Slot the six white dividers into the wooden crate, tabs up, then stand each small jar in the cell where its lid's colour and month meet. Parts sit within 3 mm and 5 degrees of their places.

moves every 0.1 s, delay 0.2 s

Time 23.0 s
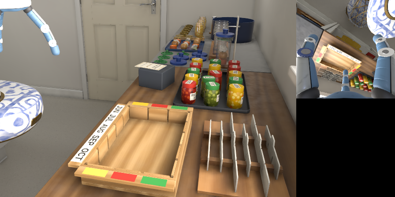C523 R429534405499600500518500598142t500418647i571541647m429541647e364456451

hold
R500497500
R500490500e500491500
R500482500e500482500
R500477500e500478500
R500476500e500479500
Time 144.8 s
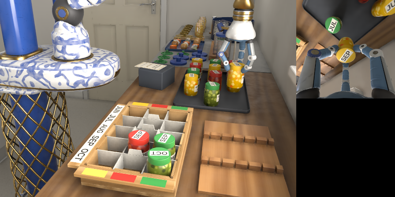C523 R572563478500600499600500502042t500471646i526515646m475515646e500486513

R458496465
R457499464
R457499463
R458499464
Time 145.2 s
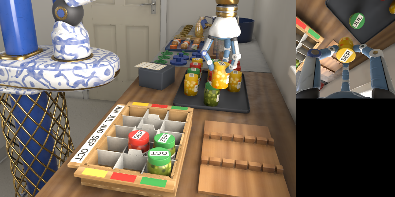C523 R554560464500600500600500502042t500471646i526515646m475515646e492475510

R458499464
R457499464
R457499464
R458499464
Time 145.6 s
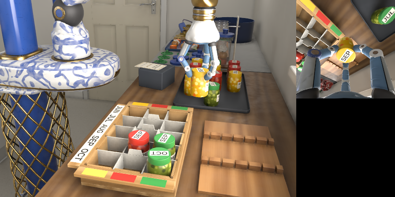C523 R535560448500600500600500503042t500471646i526515646m475515646e483468503

R458499464
R458499464
R457499464
R457499464499500501500e489502484
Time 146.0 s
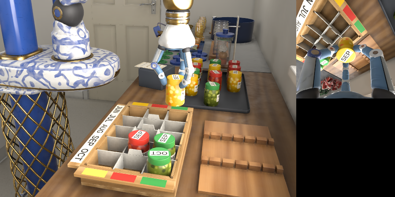C523 R516560432500600501600500503042t500471646i526515646m475515646e476466496

R458499464i480487491m520489491
R458500464
R457501463
R461503467
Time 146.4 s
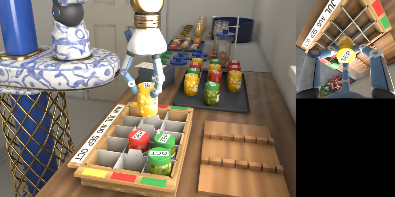C523 R497560416499600500600501503042t500471646i526515646m475515646e470466488

R468506473
R478510481
R489515491
R498514498
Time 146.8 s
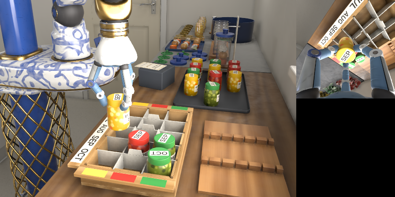C523 R481563403499600500600501503042t500471646i526515646m475515646e464470478

R500506500
R500501501
hold
hold
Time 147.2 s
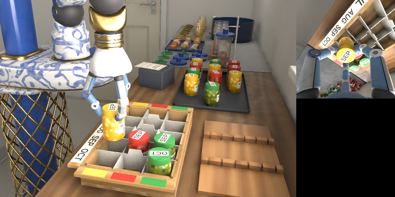C523 R480567402499600500600501503042t500471646i526515646m475515646e464473475

R500507500
R500517500499500500500
R500522500
R500522501
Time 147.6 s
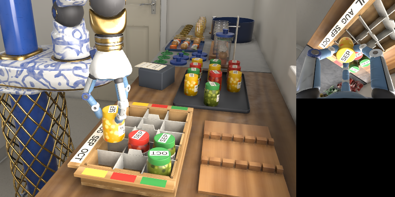C523 R480570402499600500600501503042t500471646i526515646m475515646e464473475

R499522500
R499519500
R500513500
R500507501
